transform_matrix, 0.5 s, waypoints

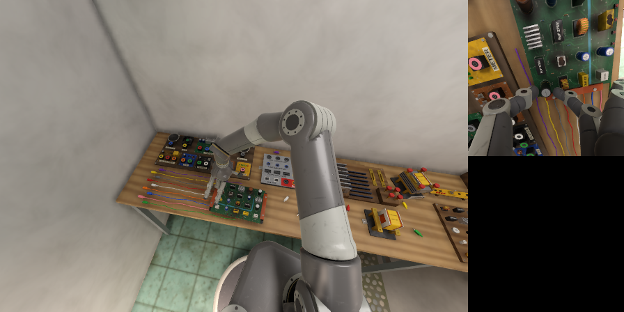R 399 445 65, -3 0 -100, -100 5 3, 26, tips 0 -26 176, 30 122 159, 0 24 178, -30 123 159. Base. Head 26 53. Camera 6 190 929, 53 26 -80, 44 -90 0
matrix: -0.048 -0.998 -0.030 0.399 -0.999 0.048 0.004 0.445 -0.002 0.030 -1.000 0.065; gripper: 0.026; thumb: 0.000 -0.026 0.176; index: 0.030 0.122 0.159; middle: 0.000 0.024 0.178; ring: -0.030 0.123 0.159
base: 0.000 0.000 0.000
head: 0.457 0.934

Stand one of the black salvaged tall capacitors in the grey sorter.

matrix: -0.048 -0.998 -0.030 0.399 -0.999 0.048 0.005 0.444 -0.003 0.030 -1.000 0.064; gripper: 0.017; thumb: 0.000 -0.021 0.176; index: 0.030 0.124 0.157; middle: 0.000 0.019 0.178; ring: -0.030 0.125 0.156
head: 0.454 0.934
